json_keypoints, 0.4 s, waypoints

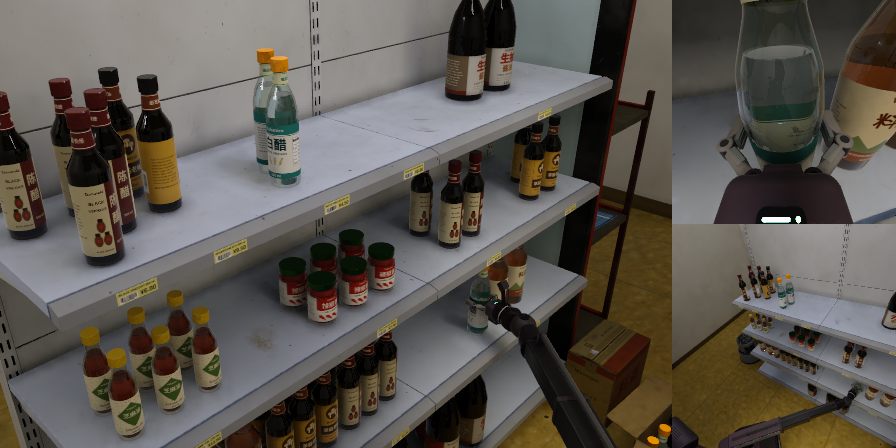R 220 -1059 119, 54 -84 -2, -84 -54 1, 70. Camera 645 664 1247, 1 -89 -45, -100 0 -1
{"arm": {"points": [156.2, -957.9, 120.8, 258.4, -1035.1, 118.7, 182.5, -1083.4, 119.3]}}

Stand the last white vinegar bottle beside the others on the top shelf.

{"arm": {"points": [155.6, -957.8, 120.3, 238.8, -1047.0, 118.7, 201.6, -1070.9, 118.9]}}
